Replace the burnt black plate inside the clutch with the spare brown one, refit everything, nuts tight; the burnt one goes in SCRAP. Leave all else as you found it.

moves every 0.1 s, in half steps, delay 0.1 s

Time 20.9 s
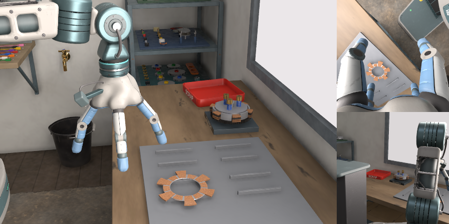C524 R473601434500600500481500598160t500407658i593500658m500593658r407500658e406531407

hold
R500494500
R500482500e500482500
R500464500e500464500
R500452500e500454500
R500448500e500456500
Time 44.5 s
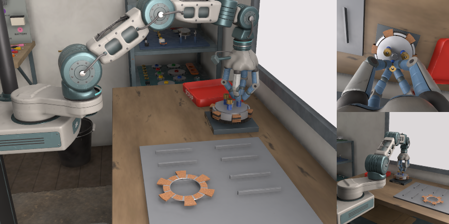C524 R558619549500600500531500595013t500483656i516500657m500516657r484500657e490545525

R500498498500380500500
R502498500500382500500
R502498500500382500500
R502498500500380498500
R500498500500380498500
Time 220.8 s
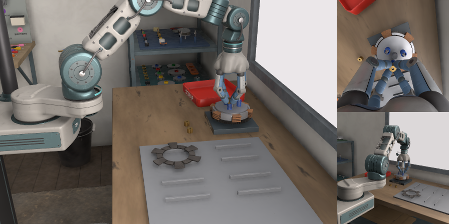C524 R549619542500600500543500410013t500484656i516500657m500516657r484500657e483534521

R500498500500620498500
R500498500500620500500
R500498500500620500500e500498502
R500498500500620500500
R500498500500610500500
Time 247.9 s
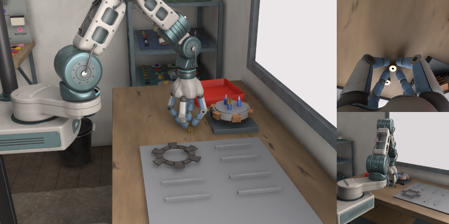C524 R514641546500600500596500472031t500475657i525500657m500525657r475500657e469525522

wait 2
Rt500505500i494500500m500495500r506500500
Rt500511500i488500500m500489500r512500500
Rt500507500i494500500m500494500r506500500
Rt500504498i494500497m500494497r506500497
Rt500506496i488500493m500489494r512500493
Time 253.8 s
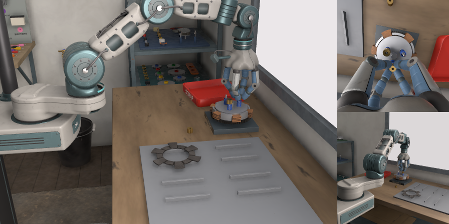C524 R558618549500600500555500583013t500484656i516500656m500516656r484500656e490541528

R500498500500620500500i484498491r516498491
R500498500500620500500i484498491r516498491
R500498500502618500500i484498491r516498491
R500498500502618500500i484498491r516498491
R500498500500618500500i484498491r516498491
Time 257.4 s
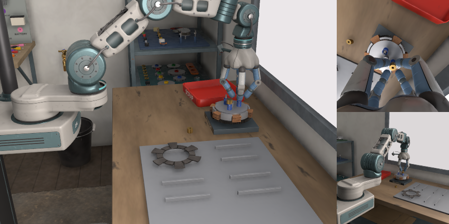C524 R558617548500600500600500500026t500477657i523500658m500522657r477500658e489539531

R500500498500380500500
R498500500500380500500
R500500500500380500500
R500498500500380500500
R500500500500380500500
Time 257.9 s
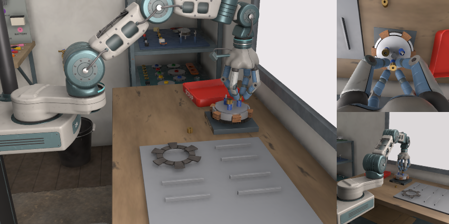C524 R558617548500600500545500589026t500477657i523500658m500522657r477500658e490541528

R500500502500378500500
R500500500500378500500
R500500500500380500500e502514489
R500502498500380500500
R500504498500380500500
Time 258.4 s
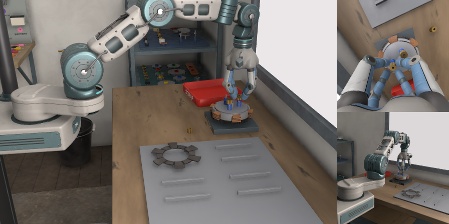C524 R558617548500600500439500580026t500477657i523500658m500522657r477500658e490543526

R500504502500380500500
R500504502500386500500
R500502500500428500500
R500502498502474500500
hold
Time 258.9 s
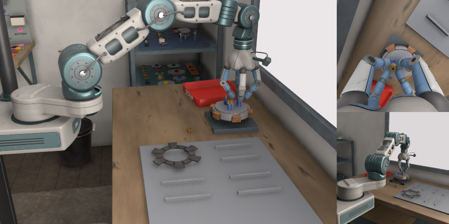C524 R558618549500600500400500505026t500477657i523500658m500522657r477500658e490546525

R500500498500500500500
hold
hold
R500500500500504500500t500505500i495500500m500495500r505500500
R500500502500508500500
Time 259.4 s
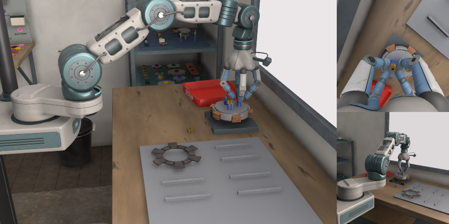C524 R558618548500600500400500504026t500477657i523500658m500522657r477500658e490546525

R500500502500508500500t500505500i494500500m500495500r505500500
R500498500500508500500t500505500i494500500m500495500r505500500
R500498498500510500500t500501500i498500499m500498499r502500499
R500500500500520500500t500504498i492500496m500492496r508500496
R500500500500558500500t500508495i486500492m500486492r513500492
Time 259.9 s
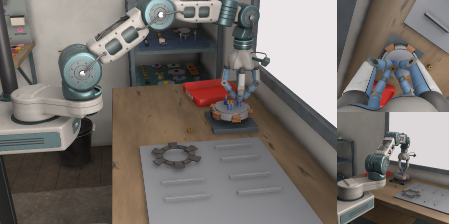C524 R558618549500600500401500513016t500483658i518500658m500518658r482500658e490545525

R500500500500596500500i487500493m500487493r512500494
R500498500500614500500i487500493m500487493r512500494e498494502
R500498500500618500500t500508496i485500492m500486493r514500493
R500498500500620500500t500509495i483500491m500484491r515500492
R500498500500620500500t500510495i483500490m500483491r516500491
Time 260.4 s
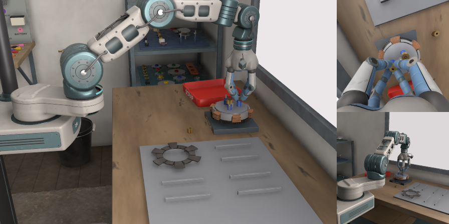C524 R558619548500600500450500586014t500484657i517500657m500517657r484500657e490544526

R500498500500620500500
R500498500500618500500
R500498500500618500500
R500498500500620500500e501498504
R500498500500620500500
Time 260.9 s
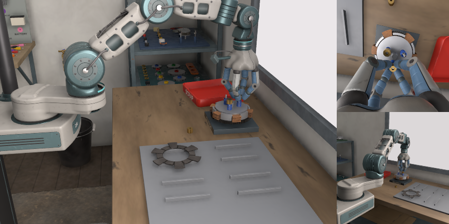C524 R558619548500600500554500584013t500484656i516500657m500516657r484500657e490541528

R500498500500620500500
R500498500500620500500
R500498500500618500500
R500498500500618500500
R500498500500620500500
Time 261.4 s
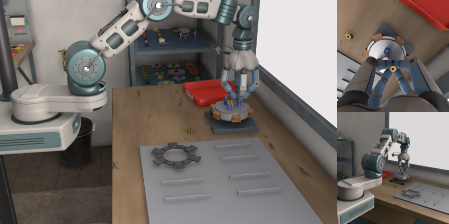C524 R558619548500600500600500490013t500484656i516500657m500516657r484500657e489540530

R500498500502620500500
R500498500502618500500
R500498500500618500500
R500498500500620500500
R500498500500620500500
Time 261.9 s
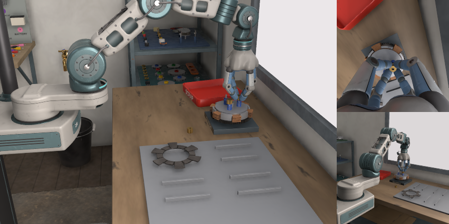C524 R558619549500600500536500407013t500484656i516500657m500516657r484500657e489539533

R500498500500620500500
R500498500500618500500
R500498500500618500500
R500498500500620500500
R500498500500612500500
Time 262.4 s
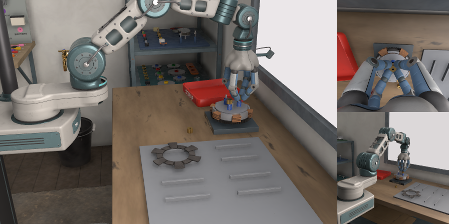C524 R558619549500600500434500425013t500484656i516500657m500516657r484500657e488538536

R500498500500570500500
R500498500500526500500
Rt500508496i486500493m500486492r513500493
Rt500506497i489500495m500488494r510500495
hold
Ri488500494
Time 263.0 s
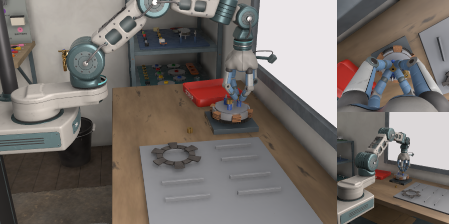C524 R558619549500600500409500459014t500484656i517500657m500517657r484500657e488539538

R500498500500498500500t500503498i494500497m500494497r505500497
R500498500500496500500t500501500i499500500m500500499r501500500
R500496500500468500500t500498500i502500500m500502500r498500500
R500496500500422500500t500496500i504500500m500504500r496500500
R500496500500390500500e502498483
R500496498500382500500
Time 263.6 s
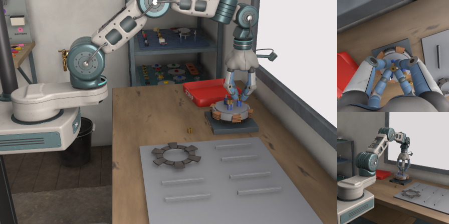C524 R558618549500600500423500436019t500481657i519500658m500519657r481500657e488539537

R500496498500380500500t500498500i502500500m500502500r498500500
R498498500500378500500i502500500r498500500
R498500500500378500500t500498501
R500500498500380500500
R500500500500380500500m500501500
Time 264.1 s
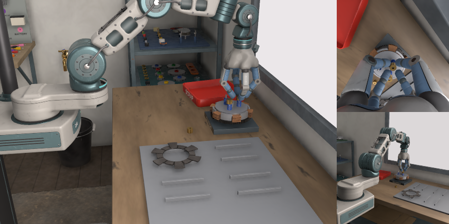C524 R558618549500600500523500403025t500478657i522500657m500522657r478500657e489538533

R500500500500380500500
R500500500500380500500
R500500500500380500500
R500500500500378500500
R500500500500378502500
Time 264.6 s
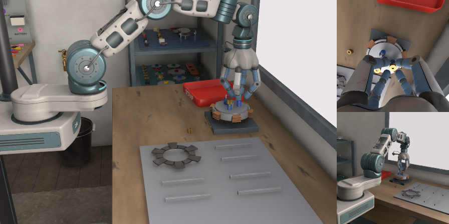C524 R558618549500600500597500477027t500477658i523500657m500523657r478500657e489539531

R500500500500380500500
R502500500500380500500e503510487
R500500498500380500500
R500500498500380500500
R500500502500380500500
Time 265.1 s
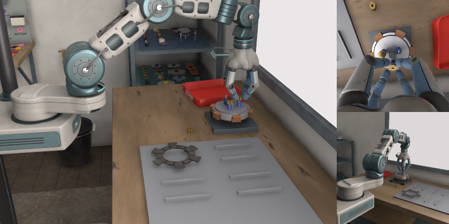C524 R558618548500600500563500577027t500477658i523500657m500523657r478500657e490541528

R500500502500378500500
R500500500500378500500
R500498500500380500500
R500500500500380500500
R500504500500380500500e498514490
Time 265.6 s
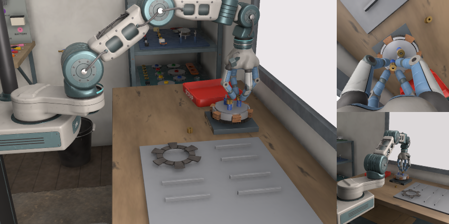C524 R558618549500600500458500591027t500477658i523500657m500523657r478500657e490543526

R500504500500380498500
R500504500500380500500
R500504500500406500500
R500502498500452500500
hold
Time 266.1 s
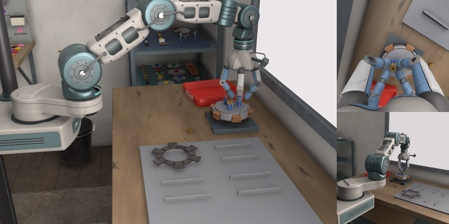C524 R558619549500600500401500510027t500477658i523500657m500523657r478500657e490546525

hold
R500502502
hold
Rt500505500i495500500m500495500r505500500
R500498500500504500500m500490500r509500500
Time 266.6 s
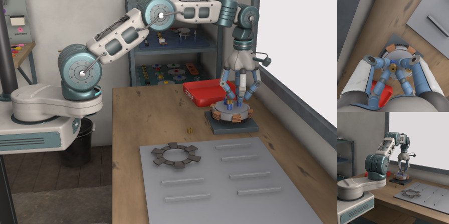C524 R558619548500600500400500504027t500477658i523500657m500523657r478500657e490546525

R500498500500506500500t500505500i495500500m500496500r504500500
R500500500500508500500t500505500i495500500m500495500r504500500
R500500500500508500500t500501500i499500500m500498500r501500500
R500500500500510500500t500504497i493500496m500491496r508500496
R500502500500520500500t500508495i487500492m500485492r515500492
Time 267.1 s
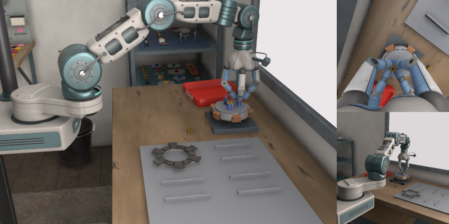C524 R558619549500600500400500510016t500483658i518500658m500518658r482500658e490546525

R500500500500556500500i488500493r513500493
R500500500500596500500m500487493
R500500500500616500500i488500494m500487493r513500493
R500498500500620500500t500509496i486500493m500485492r515500493
R500498500500620500500t500510495i485500492m500483491r516500491e498496500
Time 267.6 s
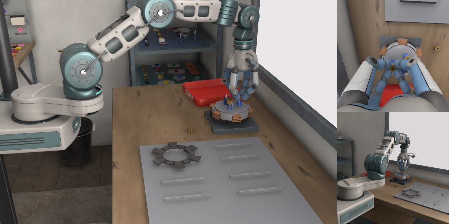C524 R558619549500600500425500566013t500483657i517500657m500516657r484500657e490544526

R500500500500618500500i484500491m500482490r517500491
R500500500500618500500
R500500500500620500500
R500498500500620500500
R500498500500618500500
